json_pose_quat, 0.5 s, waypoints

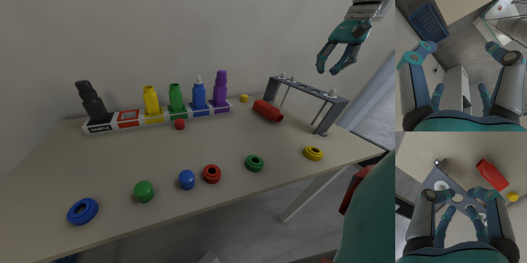R 276 -682 231, 2 -2 -100, 94 -35 3, 31, tips 0 -23 123, 22 0 123, 0 22 123, -23 0 123. L 349 327 326, -1 1 -100, 0 -100 -1, 100, tips 0 57 123, 57 0 123, 0 -57 123, -57 0 123. Base. Head -36 38. Camera 146 -51 339, 64 -46 -62, -59 -81 0
{"right": {"position": [0.276, -0.682, 0.231], "rotation": [0.013, 0.823, 0.568, 0.004], "gripper": 0.031, "thumb": [0.000, -0.023, 0.123], "index": [0.022, 0.000, 0.123], "middle": [0.000, 0.022, 0.123], "ring": [-0.023, 0.000, 0.123]}, "left": {"position": [0.349, 0.327, 0.326], "rotation": [0.004, -1.000, 0.000, 0.004], "gripper": 0.100, "thumb": [0.000, 0.057, 0.123], "index": [0.057, 0.000, 0.123], "middle": [0.000, -0.057, 0.123], "ring": [-0.057, 0.000, 0.123]}, "base": [0.000, 0.000, 0.000], "head": [-0.627, 0.664]}

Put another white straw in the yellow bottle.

{"right": {"position": [0.233, -0.718, 0.196], "rotation": [0.013, 0.815, 0.579, 0.004], "gripper": 0.032, "thumb": [0.000, -0.022, 0.123], "index": [0.023, 0.000, 0.123]}, "head": [-0.626, 0.661]}
